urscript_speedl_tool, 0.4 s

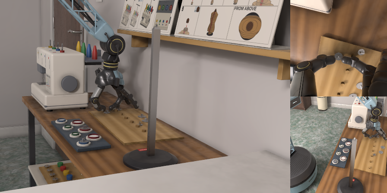R -141 397 1575, -6 99 8, 81 0 58, 15, tips 0 -21 158, 30 124 157, 0 18 160, -30 124 157. Camera 418, 1 21 98, 100 -4 0

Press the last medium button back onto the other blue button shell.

speedl(in_tool([-0.001, 0.001, 0.001, 0.00, 0.00, 0.00]), a=5)
rq_move(238)
set_thumb([0.000, 0.007, 0.000])
set_index([0.000, 0.000, 0.000])
set_middle([0.000, -0.008, 0.002])
set_ring([0.000, 0.000, 0.000])
